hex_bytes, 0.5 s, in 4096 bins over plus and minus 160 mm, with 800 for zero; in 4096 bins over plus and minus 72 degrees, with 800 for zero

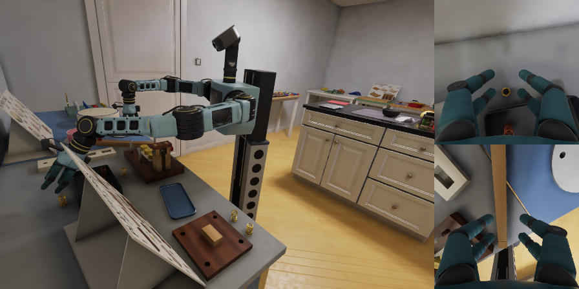R -452 383 1102, 0 100 0, -4 0 100, 41, tips 19 -29 131, 19 29 131, -19 29 131, -19 -29 131. L -499 402 566, -54 79 -29, -47 0 88, 38, tips 19 27 131, 19 -27 131, -19 -27 131, -19 27 131. Base. Camera 494, 3 38 92, 100 -7 0

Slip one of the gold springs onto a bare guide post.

800800800800800800A128008008008008008008008008008008008007C180384E7FB8047F5A85800800800800800800800800800800800800800800800
